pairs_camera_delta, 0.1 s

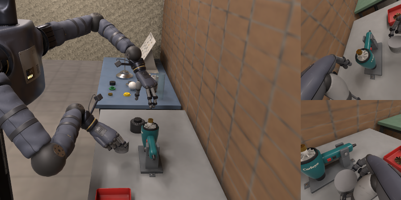R -122 176 1208, 41 55 73, 71 31 -63, 35, tips 15 11 124, 15 78 125, 7 45 63, -10 43 56, -22 42 51. L -28 6 1348, -5 92 39, -66 -32 68, 94, tips 15 7 124, 23 -101 125, 6 -101 125, -10 -40 66, -21 -39 60. Camera 735, 5 -92 -39

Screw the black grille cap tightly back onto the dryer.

R: position x=+0 y=+0 z=+0 grip=-15 thumb thumb_x=+1 thumb_y=+19 thumb_z=-2 index index_x=+2 index_y=-18 index_z=-3 middle middle_x=+0 middle_y=+0 middle_z=+0 ring ring_x=+0 ring_y=-1 ring_z=+0 little little_x=+1 little_y=+0 little_z=+0 | L: position x=-12 y=-10 z=+44 rotation rx=+0.8 ry=-8.7 rz=-3.6 grip=+1 thumb thumb_x=+0 thumb_y=+0 thumb_z=+0 index index_x=+0 index_y=-1 index_z=+0 middle middle_x=+0 middle_y=+0 middle_z=+0 ring ring_x=+0 ring_y=+0 ring_z=+0 little little_x=+0 little_y=+0 little_z=+0
